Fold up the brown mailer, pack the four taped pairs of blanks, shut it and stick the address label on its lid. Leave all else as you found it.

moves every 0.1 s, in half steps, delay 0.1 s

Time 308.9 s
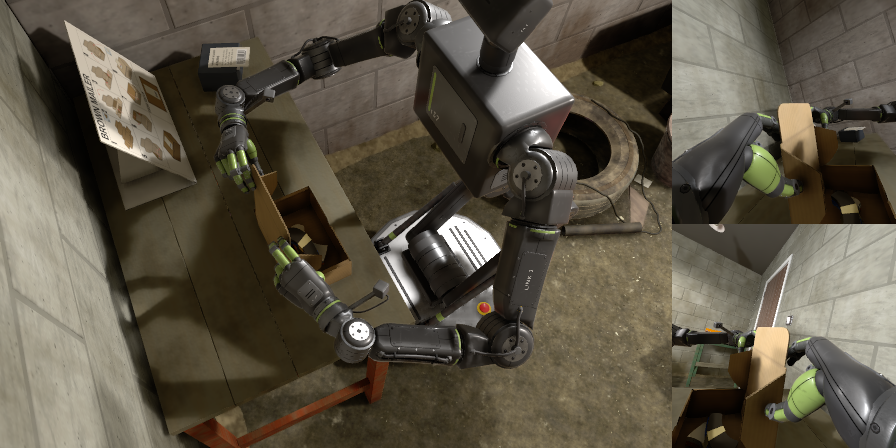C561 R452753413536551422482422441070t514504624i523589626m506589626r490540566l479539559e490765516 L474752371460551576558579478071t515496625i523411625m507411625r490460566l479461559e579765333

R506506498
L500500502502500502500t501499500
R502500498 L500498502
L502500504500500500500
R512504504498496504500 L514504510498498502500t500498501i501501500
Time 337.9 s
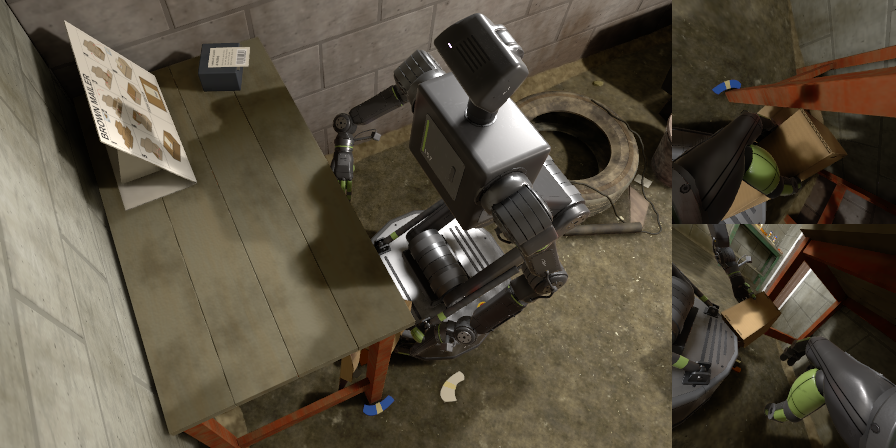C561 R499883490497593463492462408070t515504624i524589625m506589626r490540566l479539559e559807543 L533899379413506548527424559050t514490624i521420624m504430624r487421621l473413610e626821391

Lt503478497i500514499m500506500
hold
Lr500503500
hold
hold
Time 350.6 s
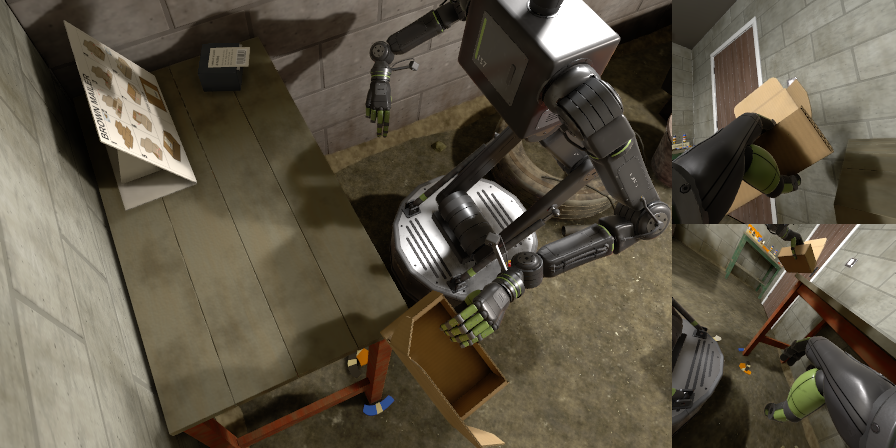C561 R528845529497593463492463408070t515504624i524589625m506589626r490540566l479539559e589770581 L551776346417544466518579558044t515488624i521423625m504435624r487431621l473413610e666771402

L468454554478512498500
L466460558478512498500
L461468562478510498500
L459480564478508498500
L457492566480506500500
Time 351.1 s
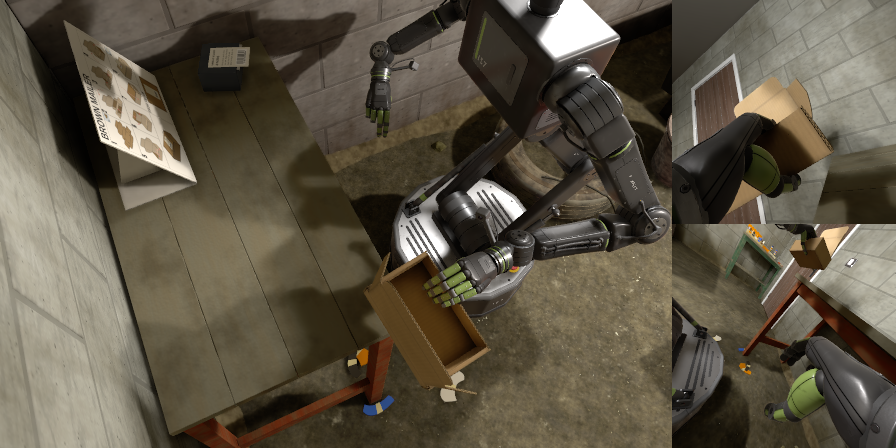C561 R528845529497593463492463408070t515504624i524589625m506589626r490540566l479539559e589770581 L542766362415538465524589538044t515488624i521423625m504435624r487431621l473413610e663773401

L457504566484504500500
L457516564488502498500
L459524564490502498500
L461530564490502498500
L465532564492502498500
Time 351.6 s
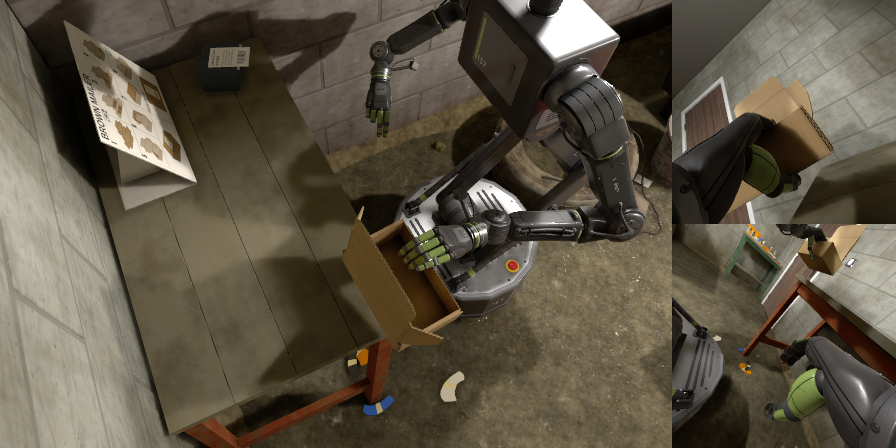C561 R528845529497593463492463408070t515504624i524589625m506589626r490540566l479539559e589770581 L531769380414535462526593525044t515488624i521423625m504435624r487431621l473413610e654781409

L469532562492502498500
L473534566490504498500
L479532568488504498500
L483530562488504498500e484508510
L490518538t501478496m500501499e490504500
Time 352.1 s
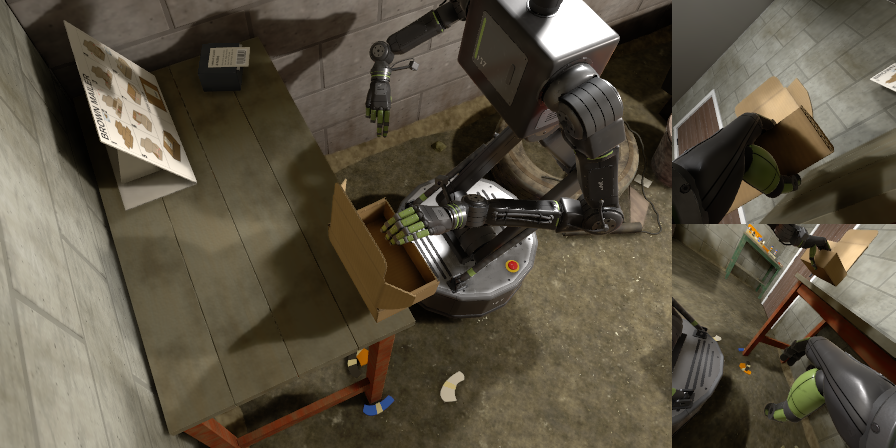C561 R528845529497593463492463408070t515504624i524589625m506589626r490540566l479539559e589770581 L524778399414533460529594516044t515488624i521423625m504435624r487431621l473413610e648785415

hold
hold
hold
L500500498
hold
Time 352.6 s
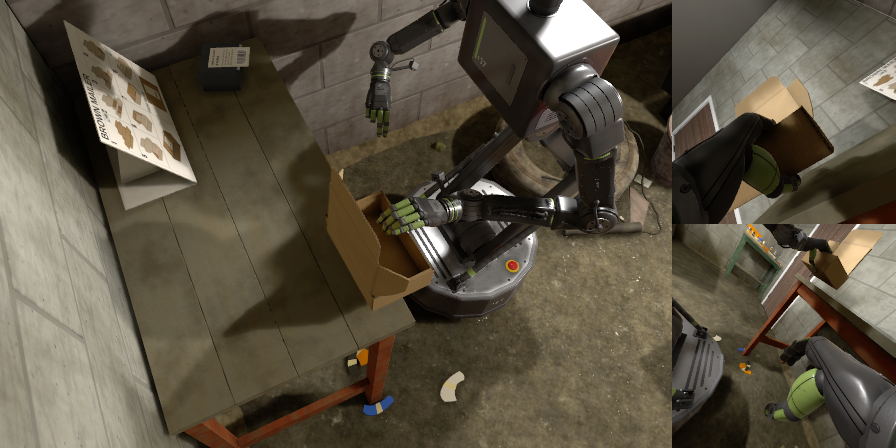C561 R528845529497593463492462408070t515504624i524589625m506589626r490540566l479539559e589770581 L523780402414532461529595514043t515488624i521423625m504436623r487431621l473413610e647785414

hold
L500502496
hold
hold
hold
L484516492
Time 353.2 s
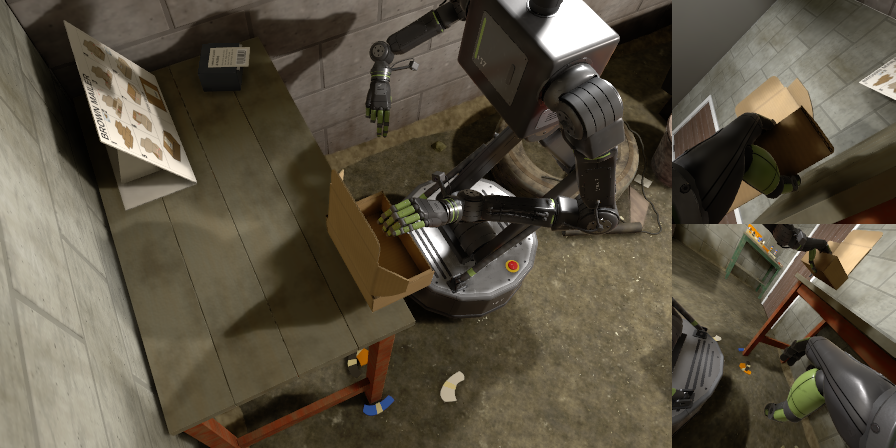C561 R528845529497593463492462408070t515504624i524589625m506589626r490540566l479539559e589770581 L524780402414532461529595514043t515488624i521423625m504436623r487431621l473413610e648785414

L472534486
L474538486
L484534490
L492528496
L496522498
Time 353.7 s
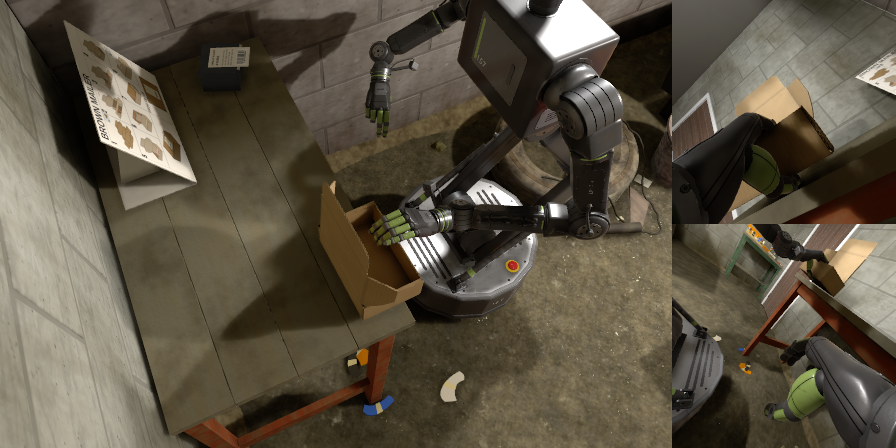C561 R528845529497593463492463408070t515504624i524589625m506589626r490540566l479539559e589770581 L518789399414532460529595514043t515488624i521423625m504436623r487431621l473413610e642787411

L498512498
hold
L500500498
hold
L500500498
L500502498
L500506498
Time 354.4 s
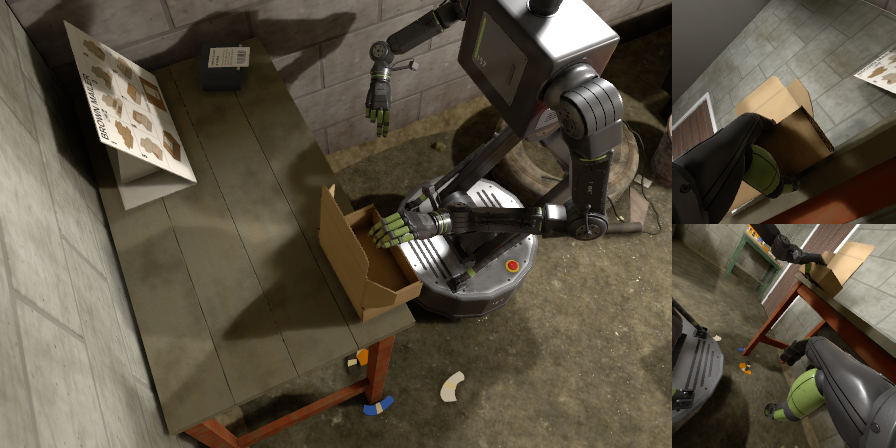C561 R528845529497593463492462408070t515504624i524589625m506589626r490540566l479539559e589770581 L518791399414532461529595514043t515488624i521423625m504436623r487431621l473413610e641787411

L498508498
L498506498
L498506498
L500506498
L500506498
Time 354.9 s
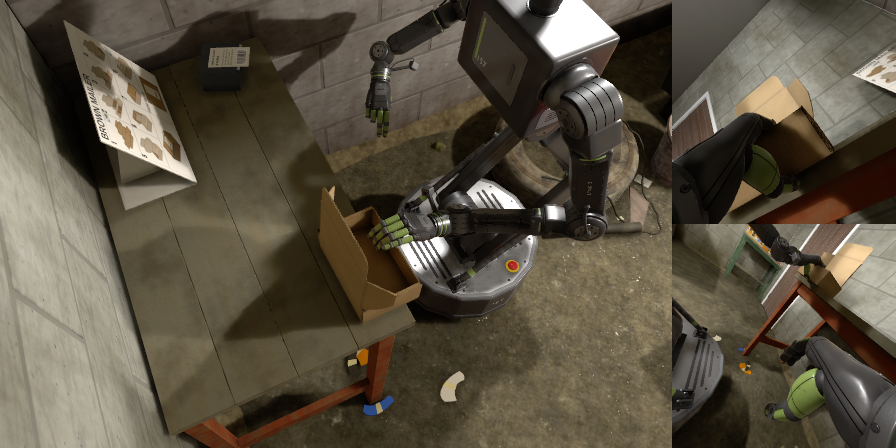C561 R528845529497593463492462408070t515504624i524589625m506589626r490540566l479539559e589770581 L518793399414532461529595514043t515488624i521423625m504436623r487431621l473413610e641787411

L500506498
L498500498
hold
hold
L500500498
hold
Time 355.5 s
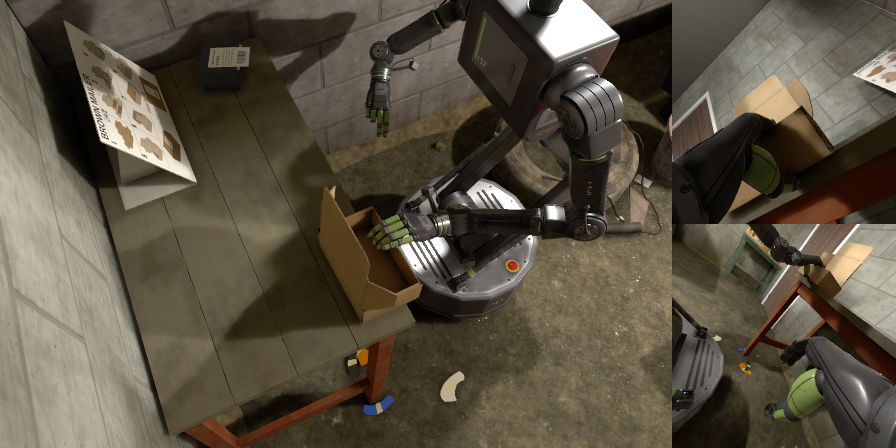C561 R528845529497593463492462408070t515504624i524589625m506589626r490540566l479539559e589770581 L518793399414532461529595514043t515488624i521423625m504436623r487431621l473413610e641787411

hold
Lt500488499i500506500
Lt500499500i500501500
Lt500502500i500498500m500498500r500498500l500499500
Lt500503500i500496500m500496500r500495500l500497499
Lt500507500i500491500m500486501r500490501l500492497
Lt501520500i500478500m500477503r500472500l500485494
Lt501515500i500478499m500473502r500478500l499485493
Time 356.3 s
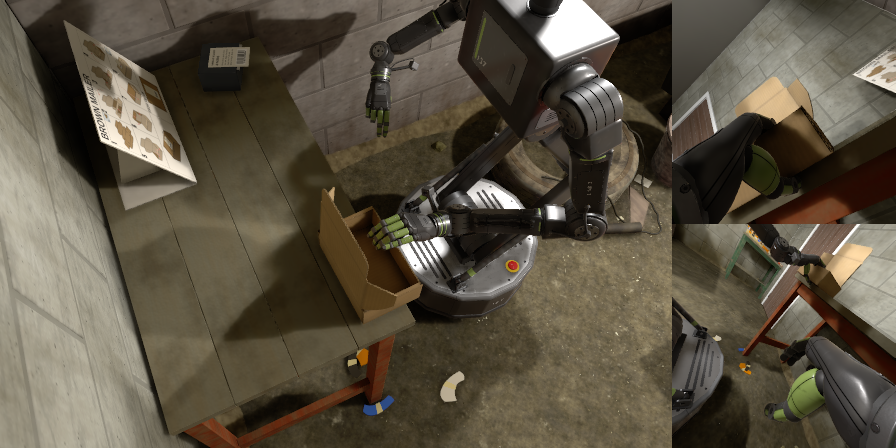C561 R528845529497593463492462408070t515504624i524589625m506589626r490540566l479539559e589770581 L518793399414532460529595514059t514494624i521415625m504427624r487424622l473410609e641787411

Lt500506500i500488499r500484499
Li500501500m500490499l499497499
Lt500497500i500505500l500501501
Li500504501l500502501
hold
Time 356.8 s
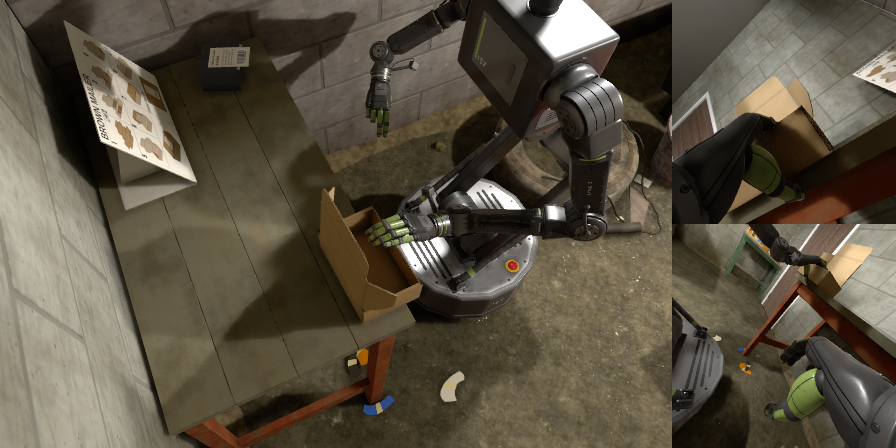C561 R528845529497593463492462408070t515504624i524589625m506589626r490540566l479539559e589770581 L518793399414532460529595514087t515504624i521402625m504403625r487403621l472400605e641787411

hold
hold
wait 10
L502496500
L506488502
L506486502
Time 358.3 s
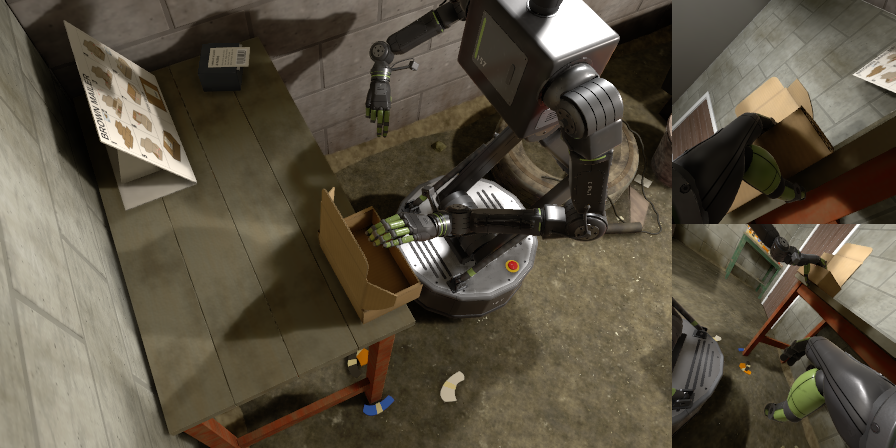C561 R528845529497593463492462408070t515504624i524589625m506589626r490540566l479539559e589770581 L519792399414532460529595514086t515504624i521403626m504403625r487403621l473403606e642786411

hold
hold
L500500498
hold
L506500502
L518498510
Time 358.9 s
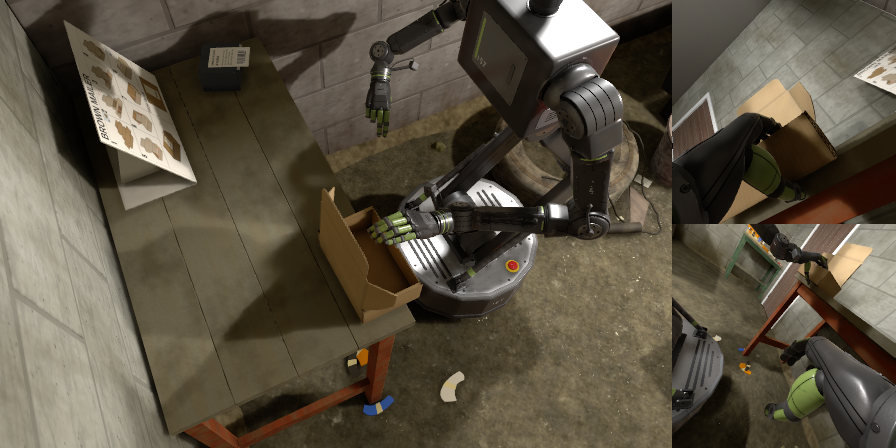C561 R528845529497593463492462408070t515504624i524589625m506589626r490540566l479539559e589770581 L520791400414532460529595514086t515504624i521403626m504403625r487403621l473403606e643786411

L528492514
L530486510
L526470504
L522450500
L520436494
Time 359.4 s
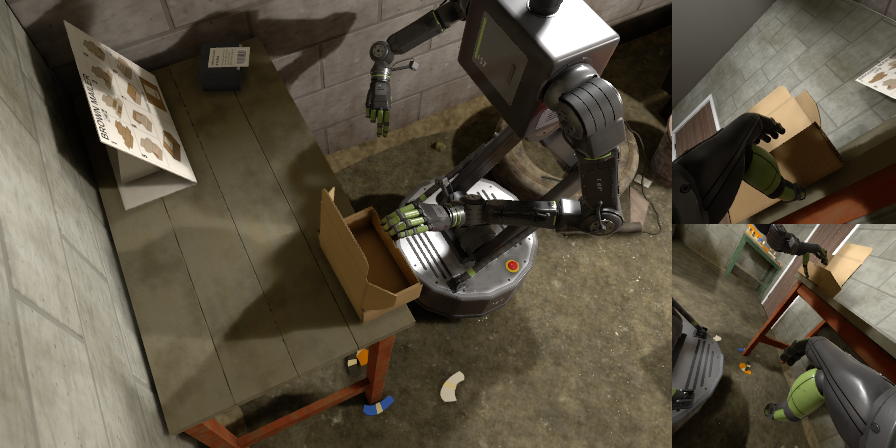C561 R528845529497593463492462408070t515504624i524589625m506589626r490540566l479539559e589770581 L528784403414532461529595514086t515504624i521403626m504403625r487403621l473403606e651784414

L518428488e526490510
L516422482e522492512
L516416476e516496524
L512428478e508500528
L506462488e502502516
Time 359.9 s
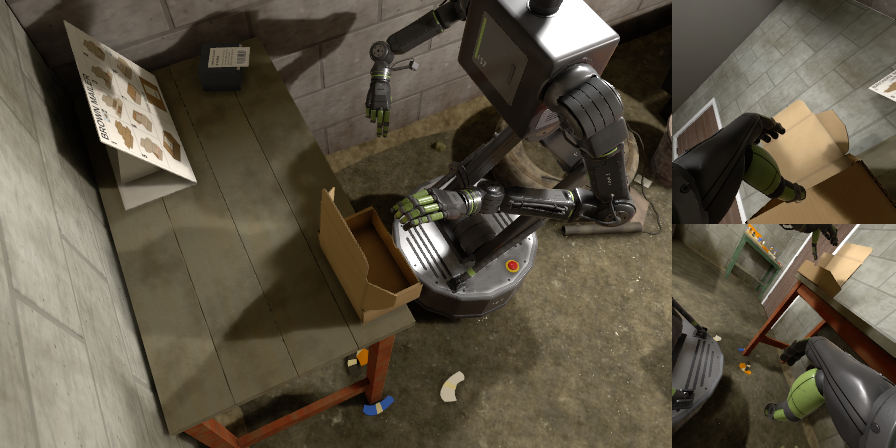C561 R528845529497593463492462408070t515504624i524589625m506589626r490540566l479539559e589770581 L533763399414532461529595514086t515504624i521403626m504403625r487403621l473403606e656782419

Le498502504
L498500496
hold
hold
hold
L496498500
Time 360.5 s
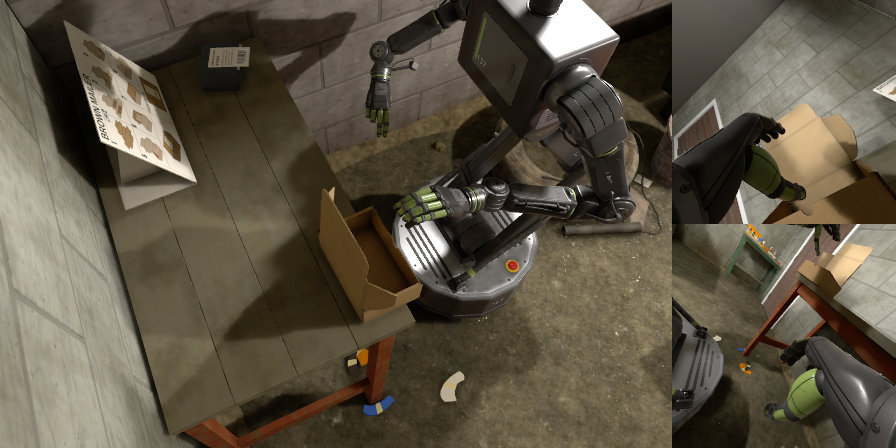C561 R528845529497593463492462408070t515504624i524589625m506589626r490540566l479539559e589770581 L533762398414532461529595514086t515504624i521403626m504403625r487403621l473403606e656783420

L492492508500506502500
L484484520500516506500e492500486
L476478534500526508500e486502482
L472474546500532506500e480506476
L470472558500540506500e474506470
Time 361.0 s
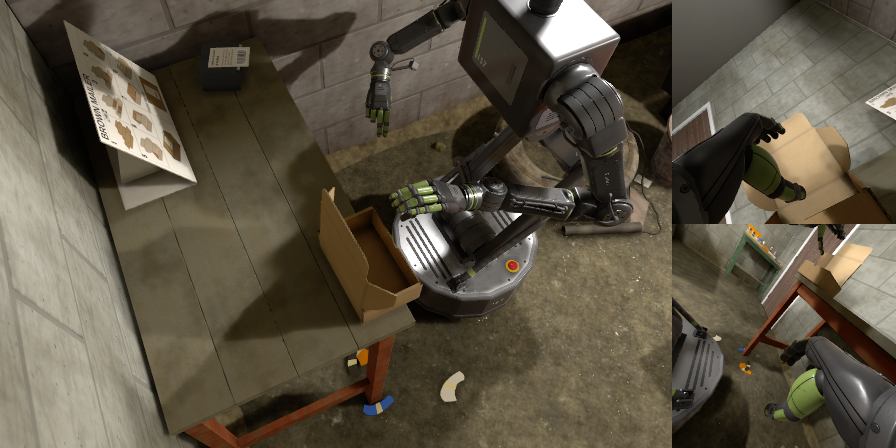C561 R528845529497593463492462408070t515504624i524589625m506589626r490540566l479539559e589770581 L529758405408528473527596509086t515504624i521403626m504403625r487403621l473403606e653783416

L469472570498548504500e470506466
L473478576498552498500
L477486578496554490500
L483498578494554482500e456500456
L489510574494552472500e454498452
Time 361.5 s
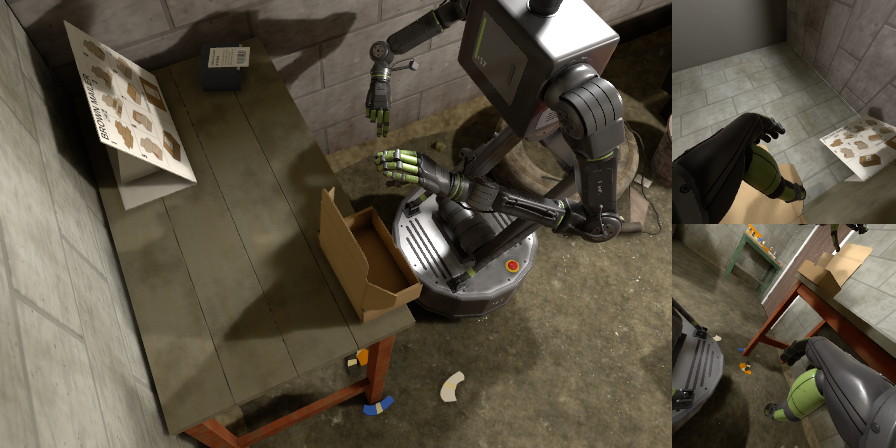C561 R528845529497593463492463408070t515504624i524589625m506589626r490540566l479539559e589770581 L521753427406531516530595494086t515504624i521403626m504403625r487403621l473403606e643785406

L495524560492548462500e452492444
L500538542488538454500e451486440
L502548520486526448500e451482440
L502552496486512442500e452478444
L504550472485498440500e452474446
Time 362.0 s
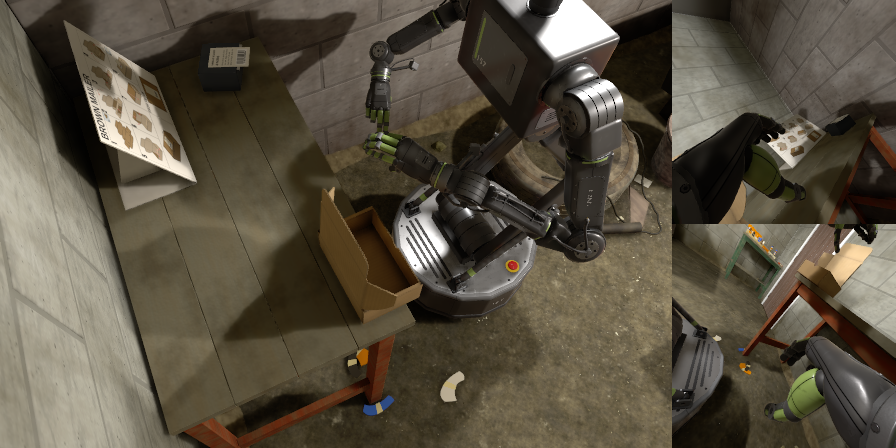C561 R528845529497593463492463408070t515504624i524589625m506589626r490540566l479539559e589770581 L522764440437567539560574470086t515504624i521403626m504403625r487403621l473403606e630781391

L504544450484484442500e456472448
L503538432484472446500e458470452
L503526420484460452500e460468456
L505514412484452460500e464466458
L505504408486448466500e468466462
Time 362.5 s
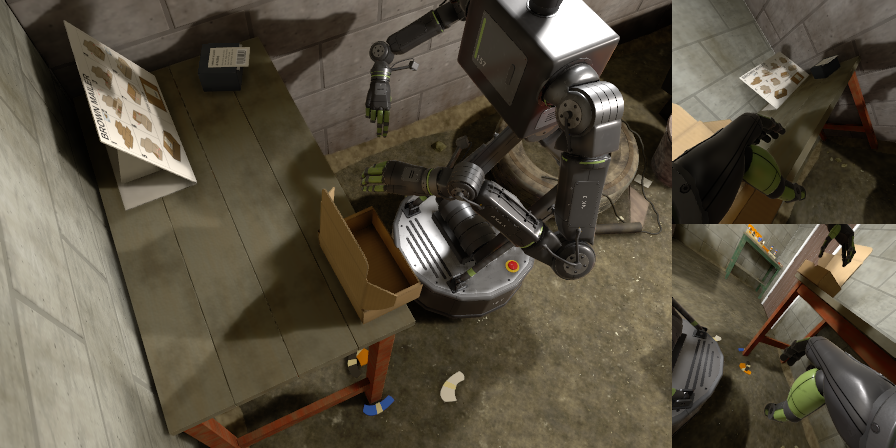C561 R528845529497593463492463408070t515504624i524589625m506589626r490540566l479539559e589770581 L524775422472594517594531483086t515504624i521403626m504403625r487403621l473403606e619773378

L507494410490446474500e472468468
L509486416490446482500e476472472
L511482424490450490500e480474476
L511478436492456494500e484476480
L510480448494464496500e486480484
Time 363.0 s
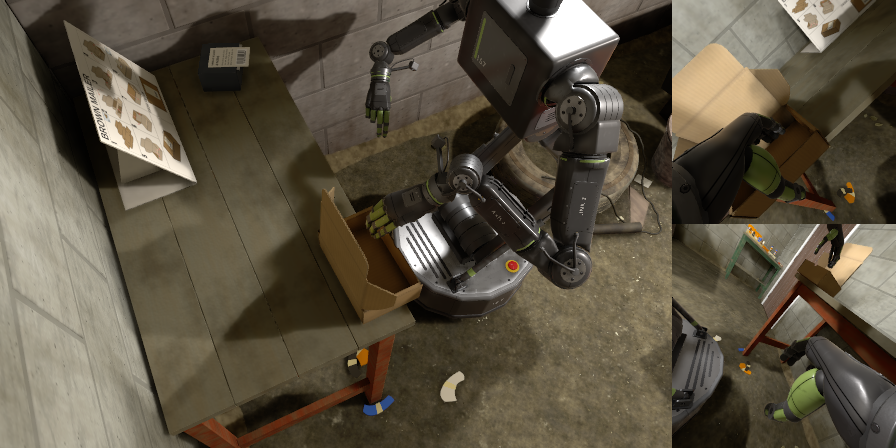C561 R528846529497593463492463408070t515504624i524589625m506589626r490540566l479539559e589770581 L527773399486599498595514529086t515504624i521403626m504403625r487403621l473403606e613765370

L508484462496472498500e490484488
L504490476498482500500e494490492
L502492488498490500500
hold
hold
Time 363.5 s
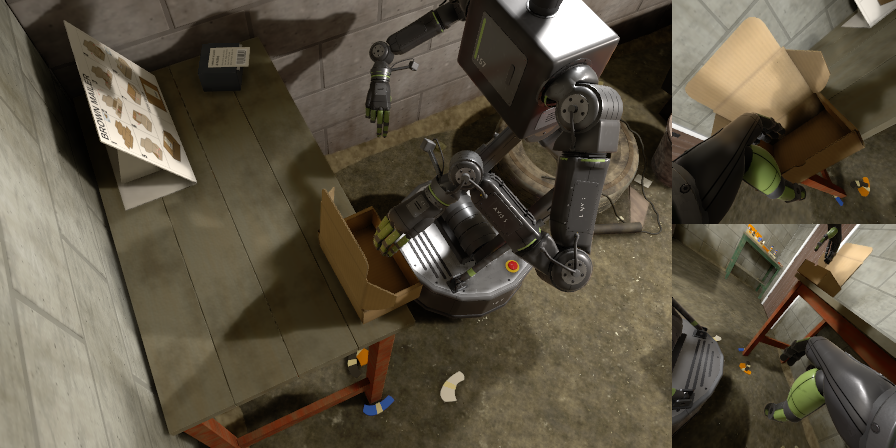C561 R528845529497593463492463408070t515504624i524589625m506589626r490540566l479539559e589770581 L529769391488599493587514547086t515504624i521403626m504403625r487403621l473403606e612763368

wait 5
L500498500
hold
hold
hold
hold
Lt500502500i501498499m500498500r500506500l499500500
Lt500505500i502495499m501496500r500528495l501516504
Lt500507499i502494499m502493500r502551474l505546495
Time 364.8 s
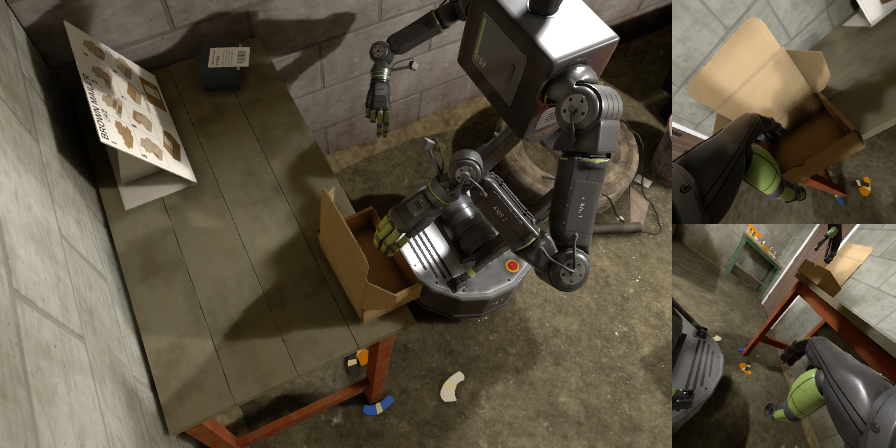C561 R528845529497593463492463408070t515504624i524589625m506589626r490540566l479539559e589770581 L529769392488599493587514546090t515506624i522401625m504401625r487412621l473408608e612763368

Lt500506499i502496500m502493500r503548450l507556469
Li501496499m501495500r504527456l505538450
Lr502506474l502510459
Lr500501494l500499483
Lr500500498l500498495
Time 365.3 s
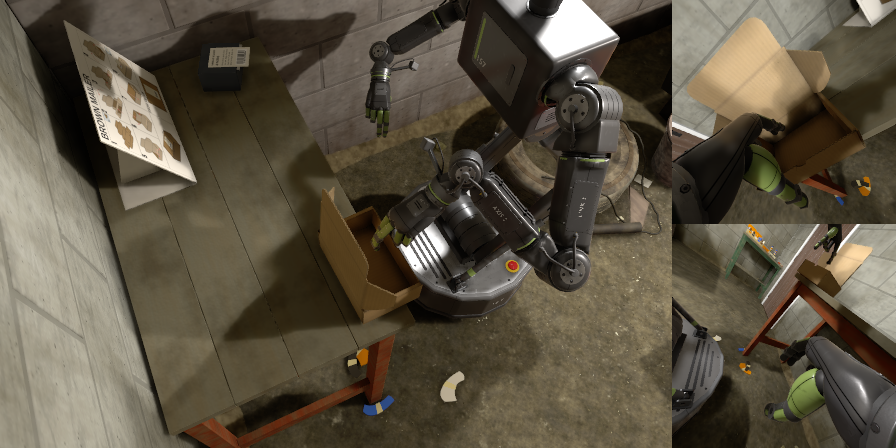C561 R528845529497593463492463408070t515504624i524589625m506589626r490540566l479539559e589770581 L529769392488599493587514546096t515512623i523398625m506394625r490460570l479462562e612763368

L500508500t500496501i500503500m500505500r500500496
L498528500502500496500l500499498
L498542500504500492500t500495501m500505500
L498546500506500492500t500493500m500505500
L498542500504500494500t500494500i501496498m500505500
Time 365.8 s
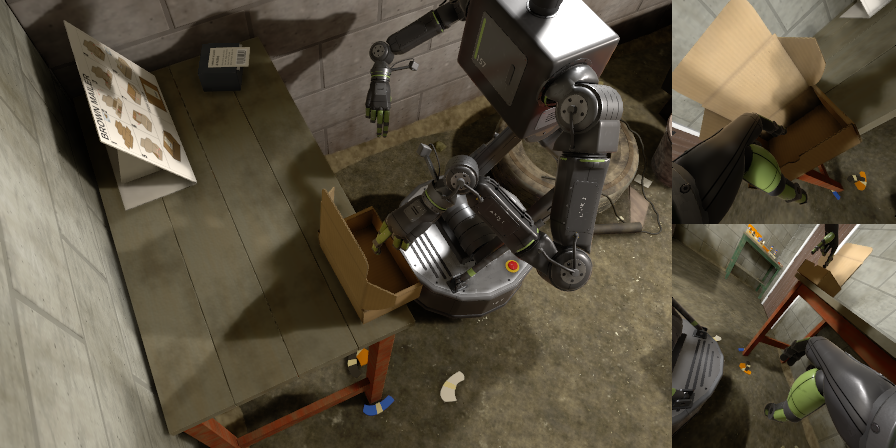C561 R528845529497593463492463408070t515504624i524589625m506589626r490540566l479539559e589770581 L529777392492600496588509547088t515506624i523405627m506400625r490460567l479461560e614765370

L500540500502500496500t500495500i501494498m500505500
L500538498502500496500t500494500i501491498m500505500
L500536498504500494500t500494500m500505500
L498526500t500494500m500505500
L500514500t500494500m501505500
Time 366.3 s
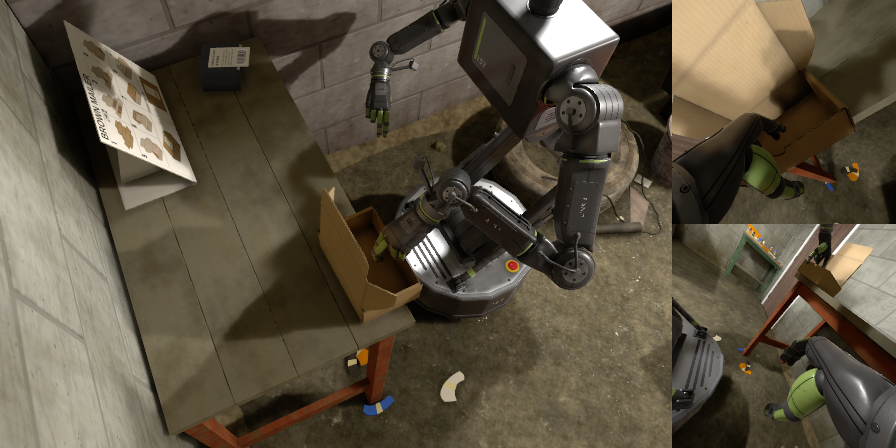C561 R528845529497593463492463408070t515504624i524589625m506589626r490540566l479539559e589770581 L529787392497600498588504547078t515496624i524398626m506408625r490460566l479461560e616767372

Lt500495500m501505500
Lt500495500m500505500
Lt500495500m500505500
Lt500496500m500505500
Lt500496500m500505500
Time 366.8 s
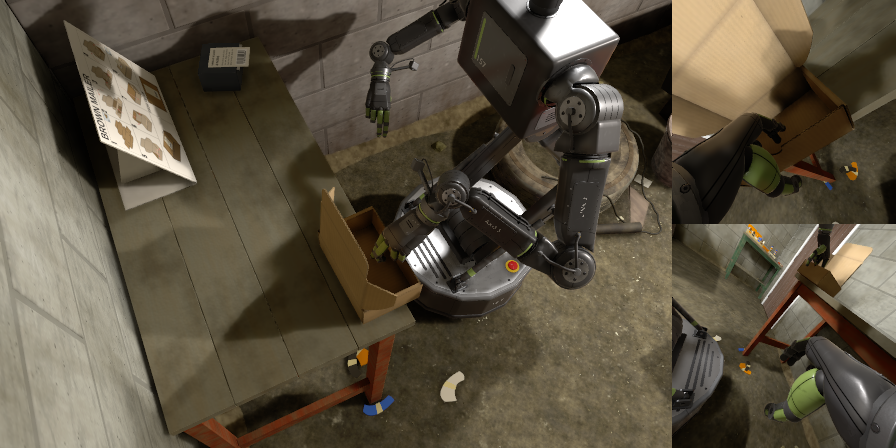C561 R528845529497593463492463408070t515504624i524589625m506589626r490540566l479539559e589770581 L529788392496600498588504547067t515489624i524398626m506416625r490460566l479461560e617767372

Lt500497500m500505500
Lt500497500m500505500
Lt500497500m500505500
Lm500505500
Lt500497500m500505500
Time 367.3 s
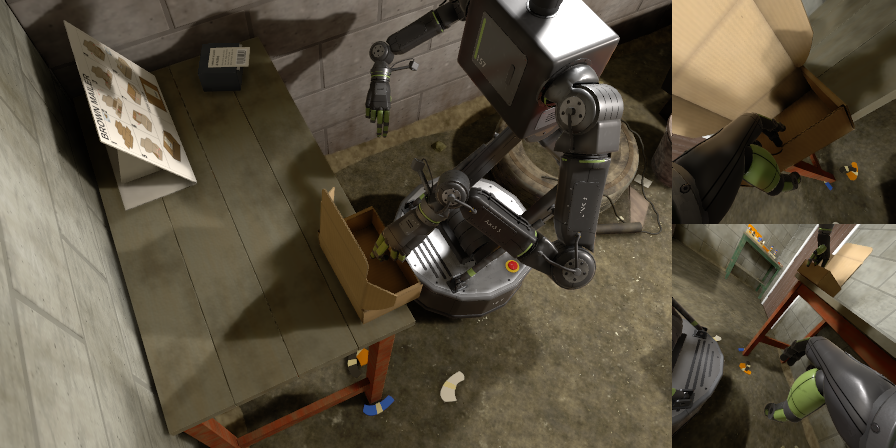C561 R528845529497593463492463408070t515504624i524589625m506589626r490540566l479539559e589770581 L529787392496600498588504547059t515485624i524398625m506424625r490460566l479461560e617767372

Lt500502500m500505500
Lm500505500
Lm500505500
Lm500505500
Lm500505500
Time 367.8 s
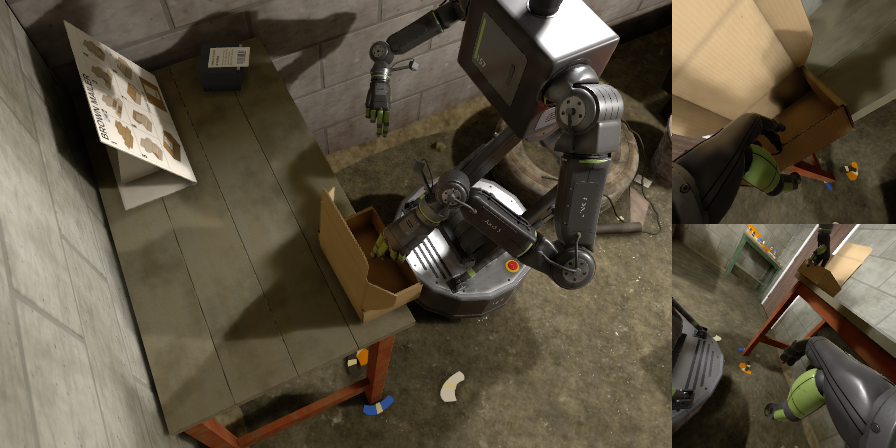C561 R528845529497593463492463408070t515504624i524589625m506589626r490540566l479539559e589770581 L529787392496600498588504547057t515486624i524398625m506432625r490460566l479461560e617767372

Lm500505500
Lt500501500m500505500
Lm500505500
Lm500505500
Lm500505500
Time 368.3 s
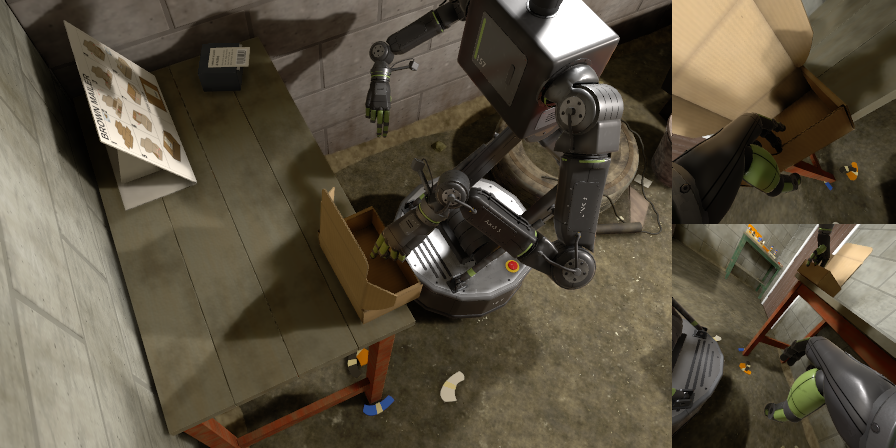C561 R528845529497593463492463408070t515504624i524589625m506589626r490540566l479539559e589770581 L529787392496600498588504547054t515487624i524398625m506439625r490460566l479461560e617767372

Lm500505500
Lm500505500
Lm500505500
Lm500505500
Lt500497500i499500500m500501499
